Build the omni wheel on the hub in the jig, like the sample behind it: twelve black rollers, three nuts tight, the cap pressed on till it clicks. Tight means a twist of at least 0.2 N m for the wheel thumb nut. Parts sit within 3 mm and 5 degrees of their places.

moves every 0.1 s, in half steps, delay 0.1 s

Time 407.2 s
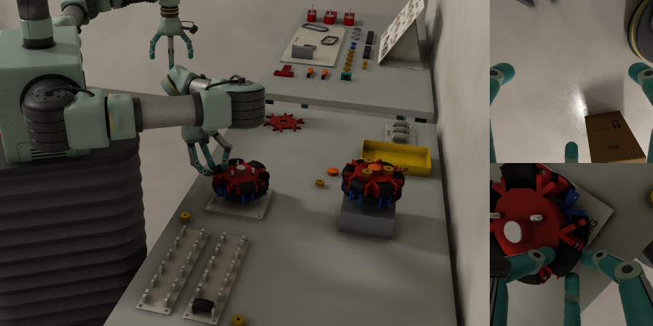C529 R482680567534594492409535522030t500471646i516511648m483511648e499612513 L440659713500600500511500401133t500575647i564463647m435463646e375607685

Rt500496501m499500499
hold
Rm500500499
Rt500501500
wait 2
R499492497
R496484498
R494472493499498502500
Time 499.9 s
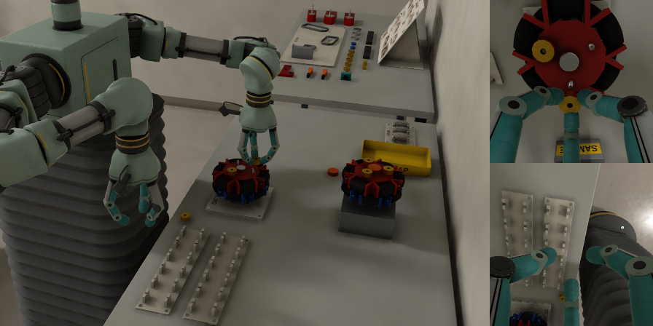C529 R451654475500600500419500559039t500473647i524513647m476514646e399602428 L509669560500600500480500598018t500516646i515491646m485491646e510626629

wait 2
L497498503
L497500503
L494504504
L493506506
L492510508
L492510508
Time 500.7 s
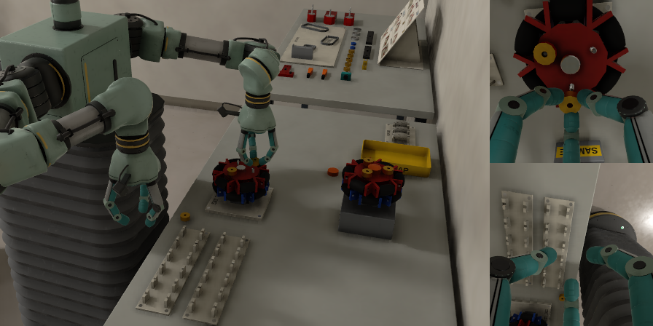C529 R451654475500600500419500559039t500473647i524513647m476514646e399602428 L509669560499600500480500598018t500516646i515491646m485491646e509627629

L493512506
L494512504
L497514503
L497514503
L498512504
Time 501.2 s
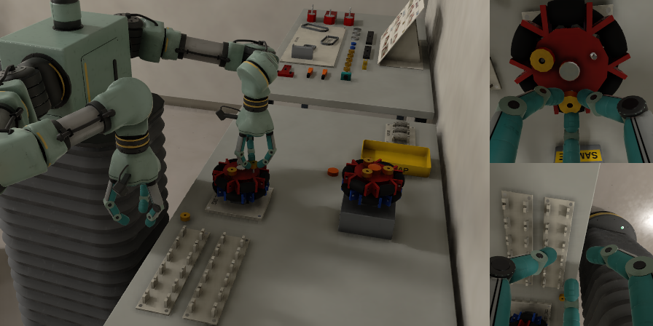C529 R451654475500600500419500559039t500473647i524513647m476514646e399602428 L508672561499600500480500598018t500516646i515491646m485491646e509629629

L498510504
hold
Li485508492m515509491
hold
hold
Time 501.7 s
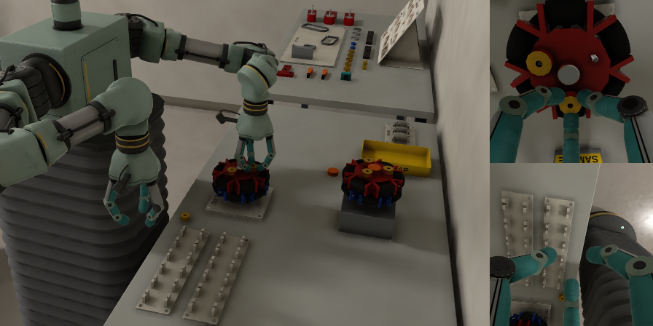C529 R451654475500600500419500559039t500473647i524513647m476514646e399602428 L508674561499600500480500598018t500516645i515492646m485491646e509630630

L499498502500532500500
L499498502500568500500
L499498502500612500500
L499498502500640500500
L499498502500658500500
L499498502500666500500
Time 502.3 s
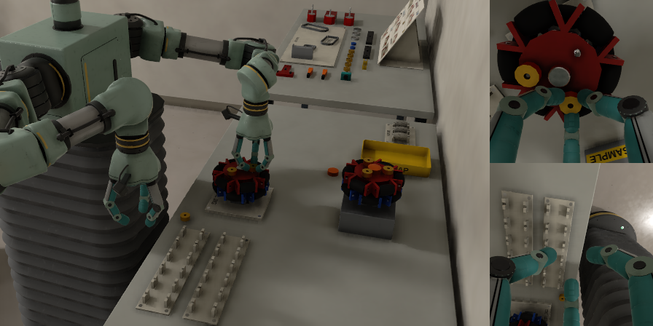C529 R451654475500600500419500559039t500473647i524513647m476514646e399602428 L508674561500600500524500597018t500516645i515492646m484492646e509626630

L499498502498668499500i485507492m516509491
L499498502498670499500
L499498502500670500500
L497498501500670500500
L498498499500670500500
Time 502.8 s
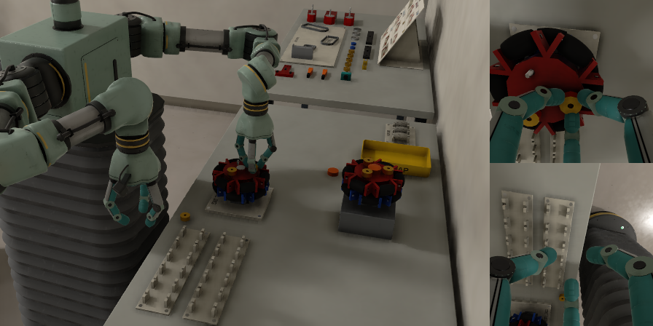C529 R451654475500600500419500559039t500473647i524513647m476514646e399602428 L508674561500600500597500525018t500516645i515491646m484492646e511617631

L497498501500670500500
L497498501500670500500
L496498500500670500500
L496498500500670500500
L495498502500672500500
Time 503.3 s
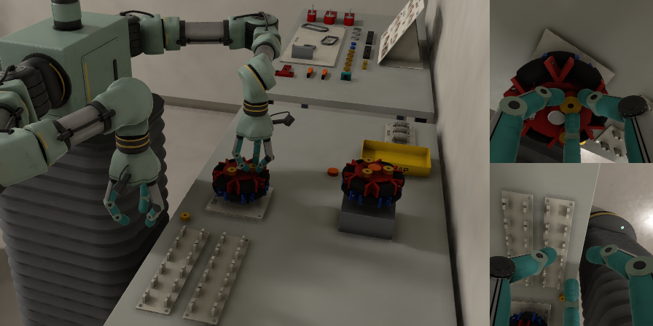C529 R451654475500600500419500559039t500473647i524513647m476514646e399602428 L508674561500600500567500425018t500516645i515491646m484492646e511608630

L495498502500672500500
L495498502500672500500
L497498503500670500500
L496498505499670502500
L496498505499670502500
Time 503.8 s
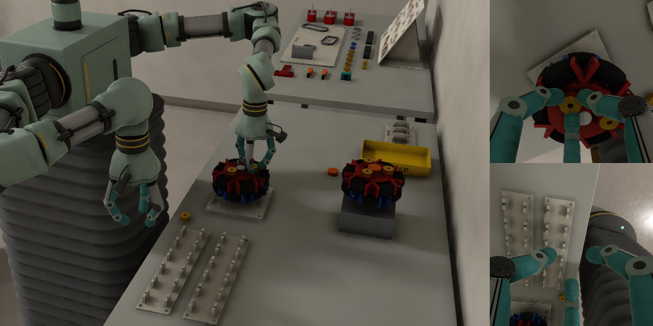C529 R451654475500600500419500559039t500473647i524513647m476514646e399602428 L508674560501600500463500407018t500516645i515491646m484492646e510600629

L496498505500670500500
L498496506500670500500
L498498506500672500500
L498496506500672500500i486509492
L498498506500672500500
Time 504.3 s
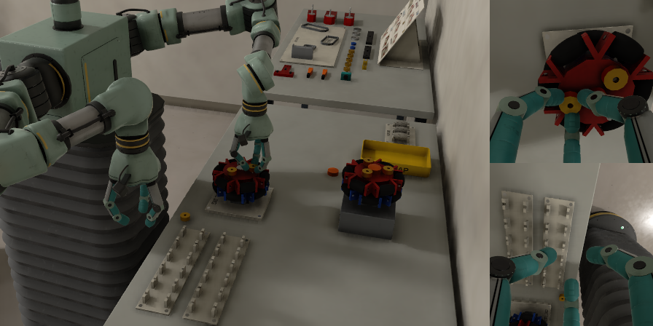C529 R451654475500600500419500559039t500473647i524513647m476514646e399602428 L507674561500600500400500490018t500516645i515491646m484492646e510594628

L498496506500670500500
L498498504500662500500
L498498504500622500500
hold
L499496502500534500500
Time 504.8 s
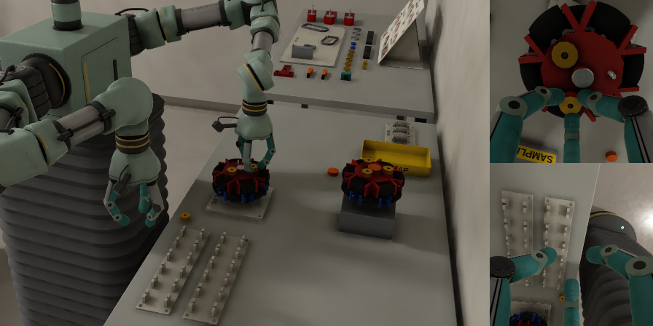C529 R451654475500600500419500559039t500473647i524513647m476514646e399602428 L507674561500600500442500582018t500516645i515491646m484492646e509589627

hold
hold
hold
hold
L499496502500486500500t500491497i490506495m512507494
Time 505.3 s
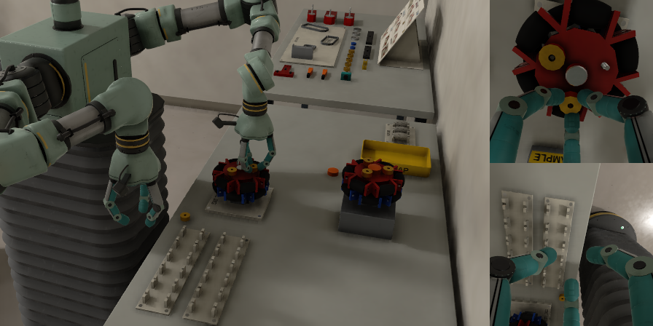C529 R451654475500600500419500559039t500473647i524513647m476514646e399602428 L508674561500600500455500589018t500516645i515492646m484492646e509589626

L499494502500470500500t500497499i496502498m504502498
L499494502500442500500t500501500i500499500m499500500
L499492502498414499500t500502499i501498500m498499500
L499494502498382499500t500503500i502498500m497499500
L499494502500358500500t500502500
